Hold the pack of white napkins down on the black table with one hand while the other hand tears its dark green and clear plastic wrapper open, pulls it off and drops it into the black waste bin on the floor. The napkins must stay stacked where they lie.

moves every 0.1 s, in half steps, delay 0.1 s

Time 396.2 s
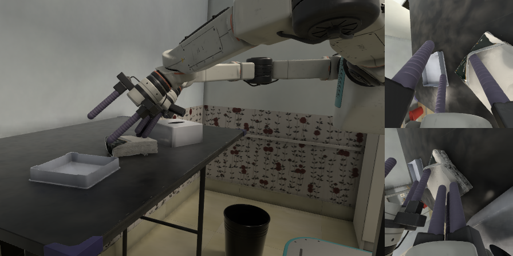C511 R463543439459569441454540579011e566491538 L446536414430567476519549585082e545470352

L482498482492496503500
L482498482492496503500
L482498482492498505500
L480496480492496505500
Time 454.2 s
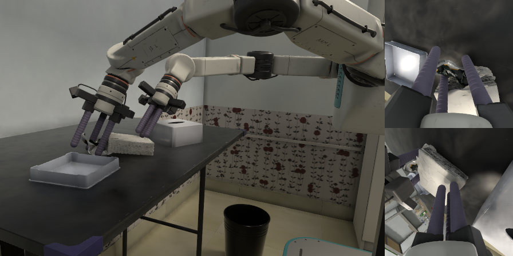C511 R465542439463576447483550585013e565485534 L435549417467590471476522595048e529465374

L507502507500500500490
L507504507500500500490
L505502506500500500490
L504502504500500500490
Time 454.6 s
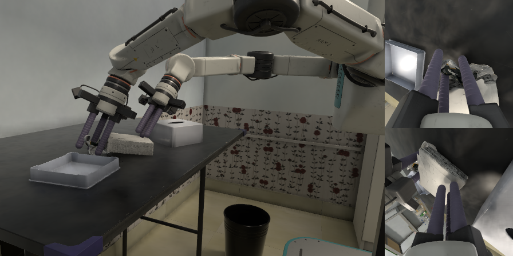C511 R465542439463576447483550585013e565485534 L436549418467590471477522595040e529465375

L504502504500498500490
L502500502500498500490
L502500502500500500490
L502500502500500500490
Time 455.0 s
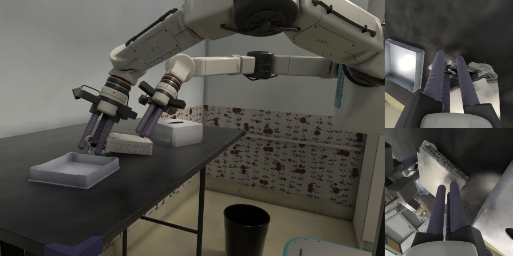C511 R465542439463576447483550585013e565485534 L436550418467590471476522595024e529465375

L502498500500500500490
L500496500500500500490
L500498500500500500493
L502498500500500500495
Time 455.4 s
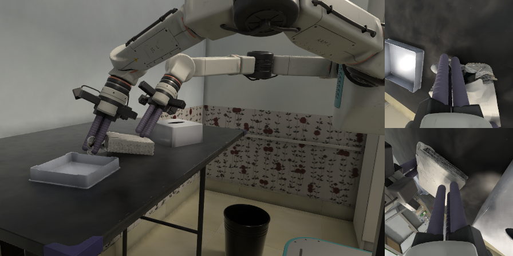C511 R465542439463576447483550585013e565485534 L436550418467590471476522595010e529465375

L502498500500500500495
hold
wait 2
L496496500496514500500
L490494499492528499500
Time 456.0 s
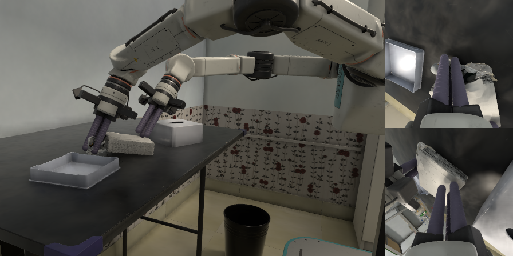C511 R465542439463576447483550585013e565485534 L436550418467590471478522595009e529465374

L490494499490532499500
L490494499490532499500
L488494499492534499500
L486492499492534499500
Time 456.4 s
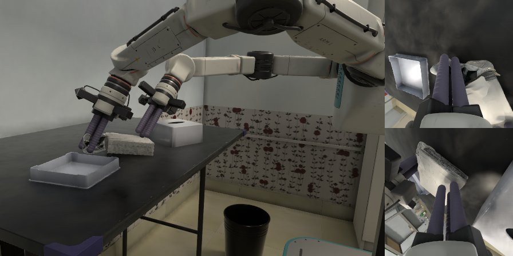C511 R465542439463576447483550585013e565485534 L433549418461588473502530595009e530465373

L486492499490532501500
L486492499490532501500
L486494499490532501500
L486494501488532503500
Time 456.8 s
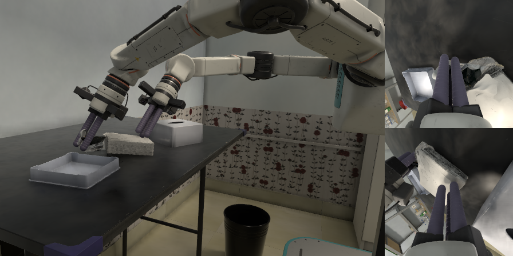C511 R465542439463576447483550585013e565485534 L430547417455586478525536590009e531465371

L484492502488532503500
L482492500488532501500
L482492500488532501500
L484494502490530503500
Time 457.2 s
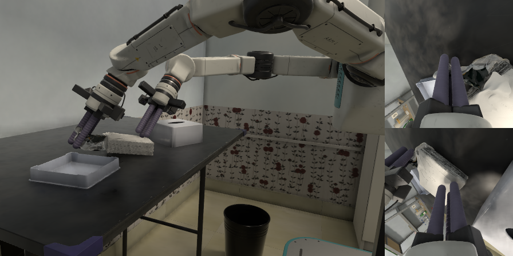C511 R465542439463576447483550585013e565485534 L426546417449584482546545577009e532465369

L490494501494518503500
hold
hold
hold
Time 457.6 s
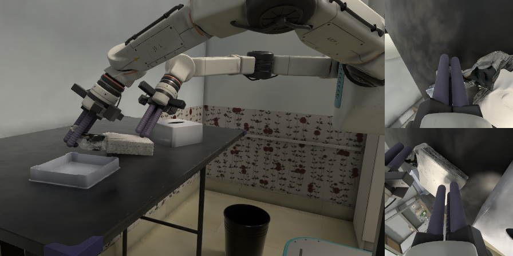C511 R465542439463576447483550585013e565485534 L424546417446583485553548570009e533465369

hold
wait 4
R504508502 L517502504501508490500
R504502502 L531506509502516480500
R504500500 L537506508502518476500
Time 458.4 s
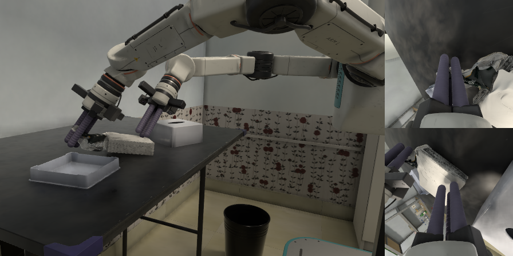C511 R464542439463576447483550585013e565485533 L426546418449585487558545568009e533465368

R506498501 L535506506498522478500
R506498501 L523504506484544484500e495480515
L508500503471568489500e493454531
L502494502465578492500e494448537
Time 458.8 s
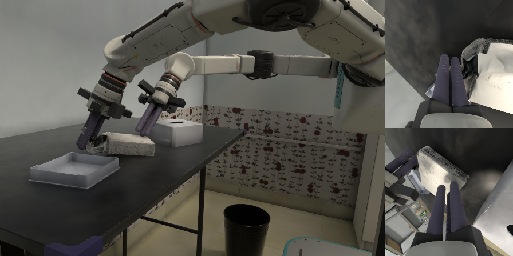C511 R465542438464577447483550585013e565484533 L431548419460591492580539545009e534459370

L502494498465576494500
L502498498467574493500
L504500500469574493500
L502498502467574493500
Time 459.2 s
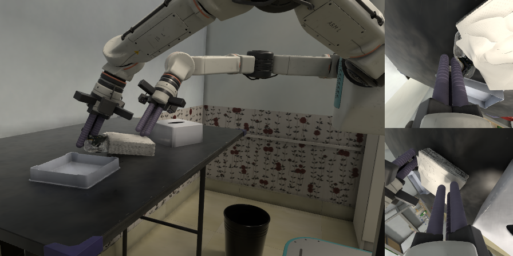C511 R465542438464577447483550585014e565484533 L431548419460591492591538483009e534455372

L502496502467574493500
L502496500467572493500
L502498500467572493500
L502498502467574493500
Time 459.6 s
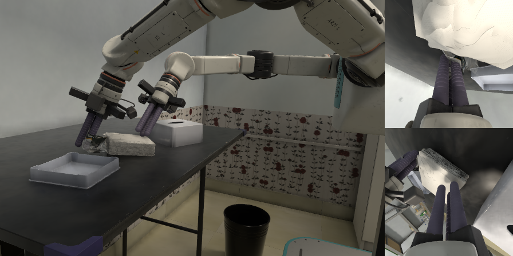C511 R465542438464577447483550585013e565484533 L431548419460591492567523430009e533453374

L504498500467574493500
L504498500469574493500e497488514
L502498502469574493500e497472528
L502496502467574495500
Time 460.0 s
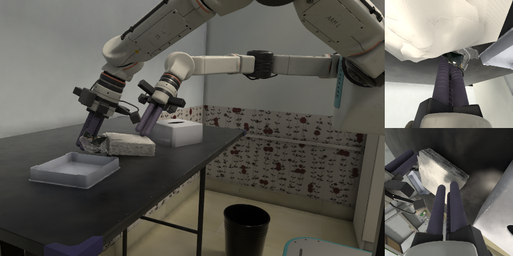C511 R465542438464577447483550585013e565484533 L431548419461592492518500402009e533449377

L502496502469566495500
L502498500483540496500
L502496500496514498490
hold
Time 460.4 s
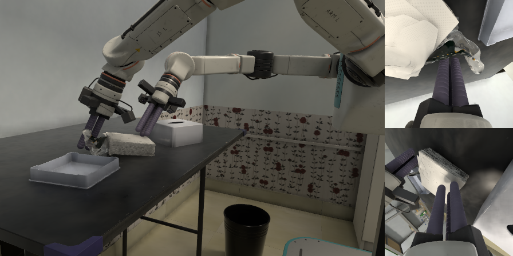C511 R465542438464577447483550585013e565484533 L431548419461592492479483404009e534448377

hold
hold
R502498502500500500500
hold
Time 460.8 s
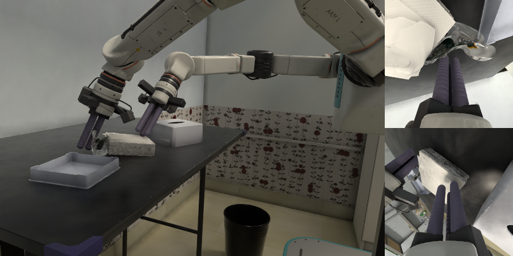C511 R465542438464577447483550585013e565484533 L431548419460592492479483404009e534448377

R504498502
hold
hold
hold
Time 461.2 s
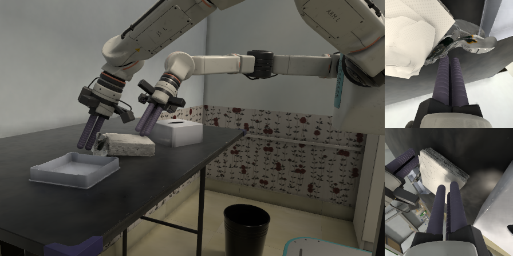C511 R465541438464577447483550585014e565484533 L431548419460592492479483404009e534448377

hold
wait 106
R504502500 L495460492503496490500
R504506500 L493432489508488481500
R504504502 L498448496517464488500
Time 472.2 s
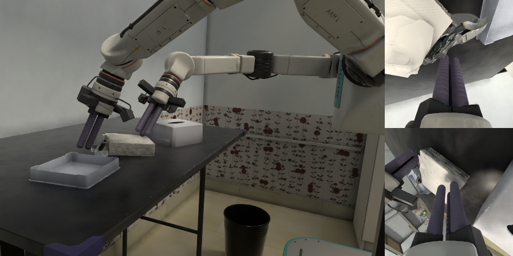C511 R465542438464577447483550585013e565484533 L430542418465593493481486403008e534447378

L502484500520438498500
L500498500522426504500
L502498500525422506500
L504498500525422506500
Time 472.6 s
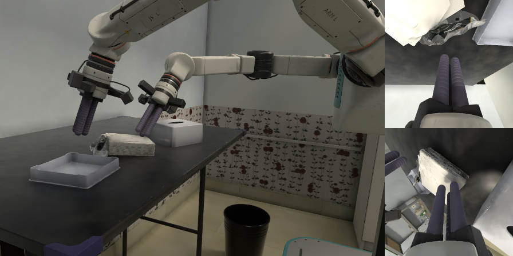C511 R465542439463577447483550585013e565485533 L430539418470595494527502404008e533447379

L504498500525424506500
L502498502522424504500
L502496502522424504500
L502496502525424506500
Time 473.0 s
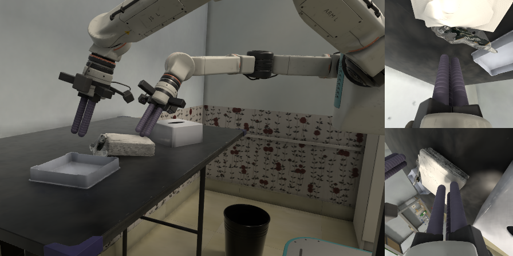C511 R465542438463577447483550585013e565485533 L430539418470595493575519437008e533447380

L502498500525422506500
L502498500525422506500
L502498502525424506500
L504498500524424504500
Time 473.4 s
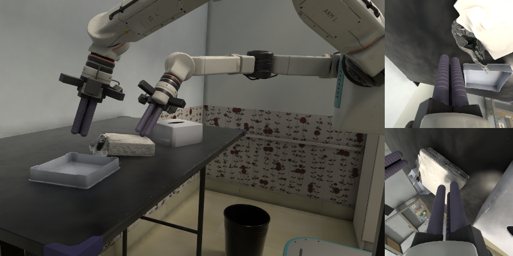C511 R465542438463577447483550585013e565485533 L430539418470595494595529494008e533447379

L504496500524424504500
L502496502523424506500
L502498502523422506500
L502498502524422504500
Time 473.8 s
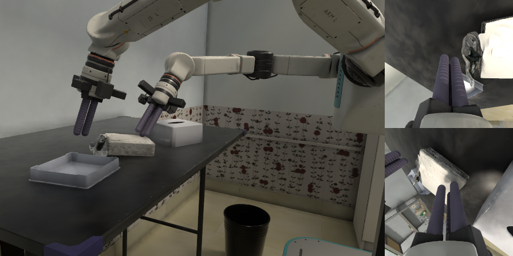C511 R465542438463577447483550585013e565485533 L430539418471595494581528552008e533447379

L502498500524424504500e497500508
L506496499522428504524
L516492496514446503500
L527490493506464499500
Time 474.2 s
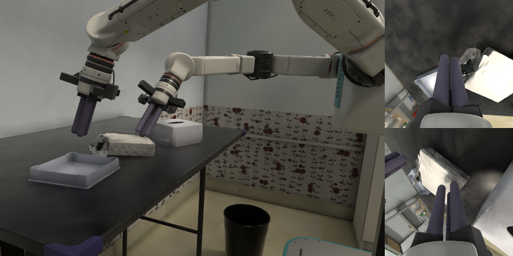C511 R465542438463577447483550585013e565485533 L431539417472596494540517590018e534446379

L533490491504472498500
L533490491502472496500
L531490491502472496500
L527490493502476498500
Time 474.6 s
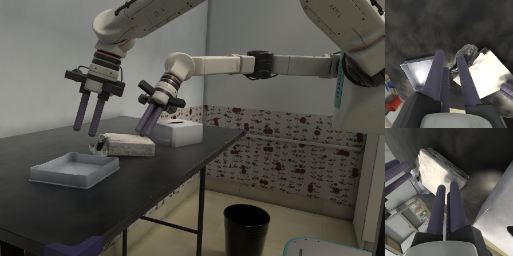C511 R465542438463577447483550585013e565485533 L437537415475596491518514597033e536443377

L520494496502486498500
hold
hold
hold
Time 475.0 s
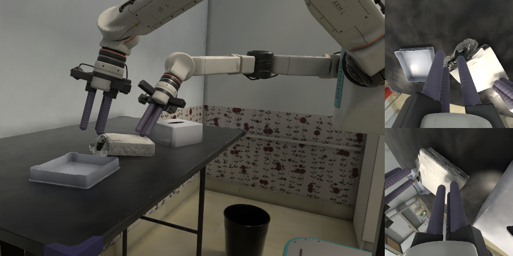C511 R465542438463577447483550585013e565485533 L440536414477597490510513599033e537442377

L507520505503500492500
L511542509506500483500
L509550507505500487500
L505546506
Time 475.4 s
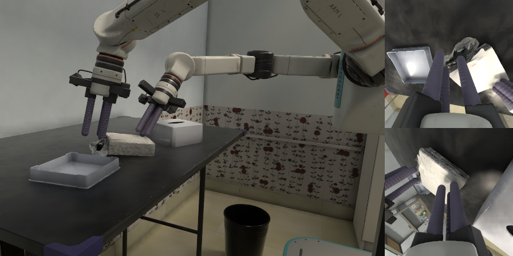C511 R465542438463577447483550585013e565485533 L441543416485599492510509599033e534446379

L504534504
L504522502
L502516500
L500512500
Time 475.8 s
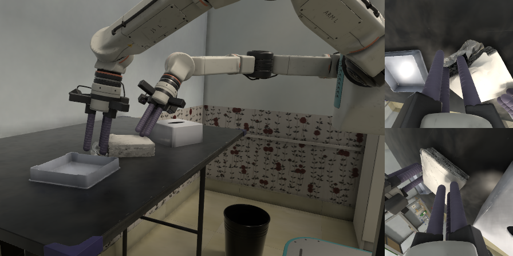C511 R465542438463577447483550585013e565485533 L442550416485599493510509599033e532449379

L502508500
L504508500500500500500
R504504500502500498500
hold
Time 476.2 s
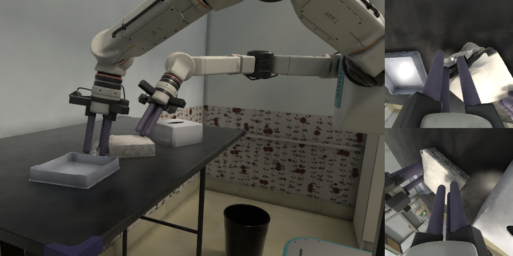C511 R465542438463577447483550585013e565485533 L441550416485599494511508599032e532450378

hold
hold
L492506499496502504500
L480506498495504511500
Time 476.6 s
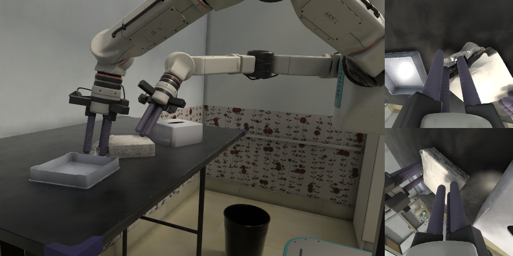C511 R465542438463577448483550585013e565485533 L441550416484599493511508599032e532450379

L470506499493506515500
L466506499492508517500
L460504500492510519500
L456504501492510519500
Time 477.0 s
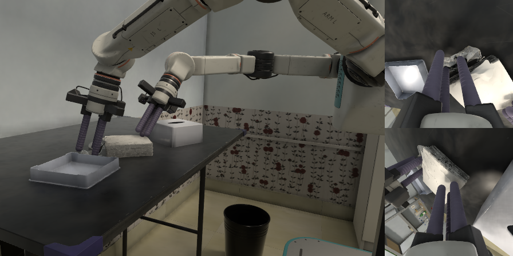C511 R465542438463577448483550585013e565485532 L434550417473596490515514598033e531450381

L454506501494508517500
R502502502 L458506502495508515500
L474506503
hold
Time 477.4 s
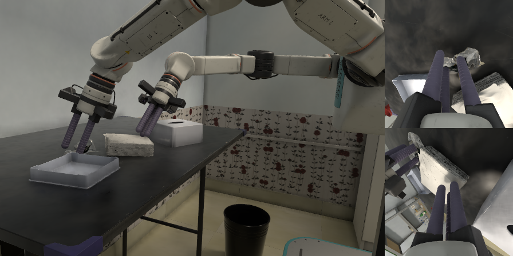C511 R465542438464577448483550585013e565485533 L425550417463592489519519596032e529451383

hold
hold
L488508501500500498500
L474506505501500494500
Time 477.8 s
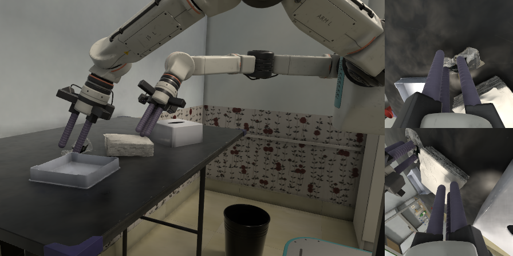C511 R465542438464577448483550585013e565484533 L424549418462592489519519596032e528452384

L471506507501500490500
L477502508503500488500
L490484505505500485500
L502464504504500483528
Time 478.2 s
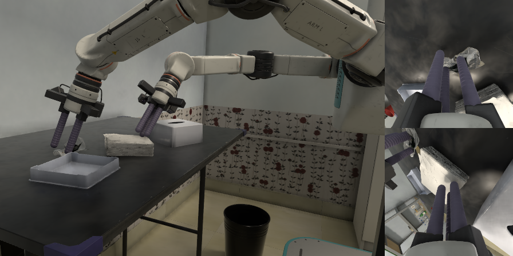C511 R465542438464577448483550585013e565484533 L419550419470595491521516597033e524456391

L515444511504498483500
L524440514504498483540
L522456514505498485540
L517480510505498485520
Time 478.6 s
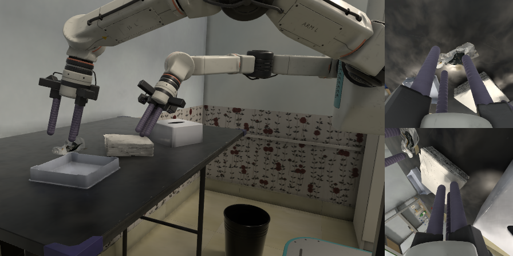C511 R465542438464577448483550585013e565484533 L421539421482598494521509597081e524454394

hold
L504498502
hold
hold
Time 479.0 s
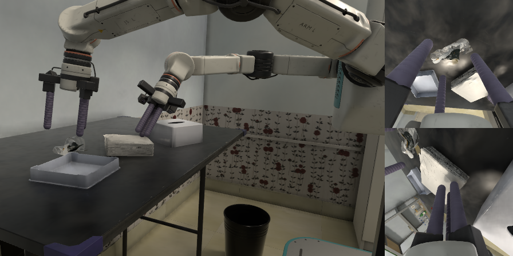C511 R465542438464577448483550585013e565484533 L423538422488599496521507598088e523455396

hold
hold
L502508502502512496494
L502520502501524492500
L502526502501528492500
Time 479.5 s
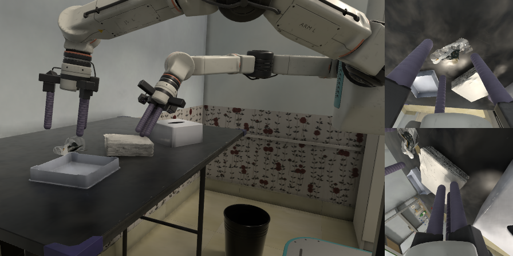C511 R465542438464577448483550585013e565484533 L423539422490599497527506596088e522457397

L504526502501526492500
L504534500501518494500
L504542500502512496500
L504538500
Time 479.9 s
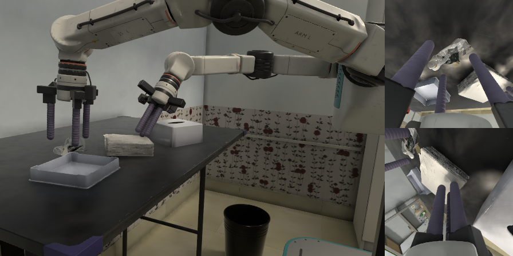C511 R465542438464577448483550585013e565484533 L423547422495600499543503590082e520463399

L502522500
L502508502500500500497
hold
hold
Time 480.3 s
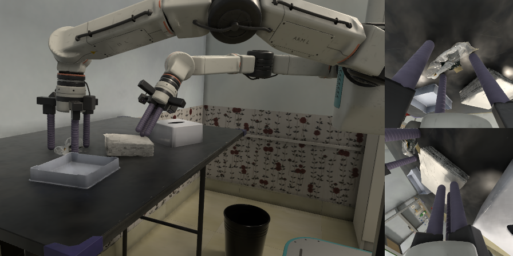C511 R465542438464577448483550585013e565484533 L423551422496600500545502589079e519466400

L502504500500500502491
hold
hold
hold
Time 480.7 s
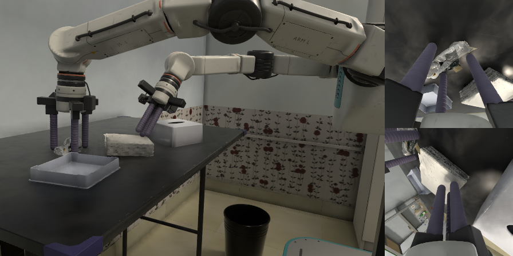C511 R465542438464577448483550585013e565484533 L423551422496600500545502589070e519465400

L502504502500500502490
L502504502500500502490
L500504500500500500493
hold
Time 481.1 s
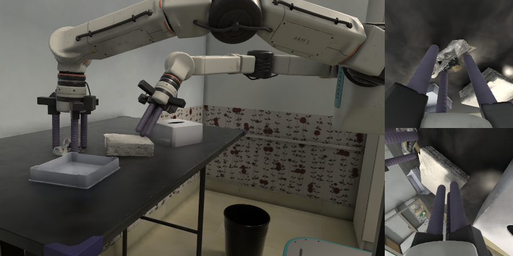C511 R465542438464577448483550585013e565484533 L423551422497600500545502589054e519466400

L500504502
L500504502500500504490
L500504502500500502490
L500504502500498502496
